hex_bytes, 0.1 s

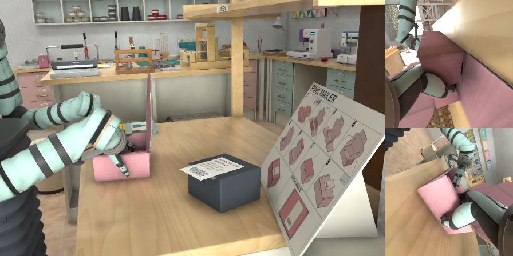R -177 338 878, 27 93 26, -16 -22 96, 14, tips 14 28 104, 17 55 105, 4 55 105. L -198 342 1075, 75 66 9, -18 7 98, 0, tips 13 -34 104, 18 -44 105, 3 -43 105. Base. Camera 1142, -1 26 97, 100 3 0

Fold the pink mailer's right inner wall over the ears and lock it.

8008008007B57F5822FFF80681E7F18017EA7FA8007F47FA800800800800800800FFF80080080080080080080481C7E8800800800
